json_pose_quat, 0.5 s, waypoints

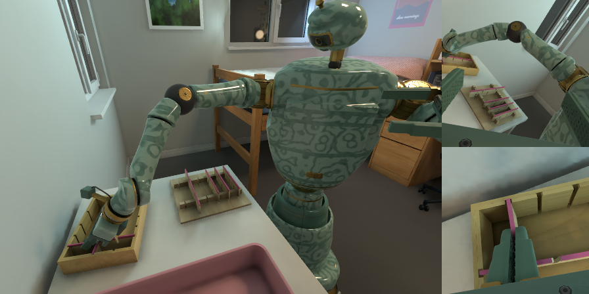R 620 -616 50, 32 -63 -71, -89 -45 0, 3. L 432 51 409, -19 -98 -7, -94 16 29, 110. Base. Camera 892 -161 520, -86 -25 -44, -27 96 -1
{"right": {"position": [0.620, -0.616, 0.050], "rotation": [0.199, 0.787, -0.486, 0.323], "gripper": 0.003}, "left": {"position": [0.432, 0.051, 0.409], "rotation": [0.583, 0.542, -0.490, 0.354], "gripper": 0.110}, "base": [0.000, 0.000, 0.000]}

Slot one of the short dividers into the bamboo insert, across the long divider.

{"right": {"position": [0.620, -0.616, 0.039], "gripper": 0.000}, "left": {"position": [0.431, 0.051, 0.409]}}
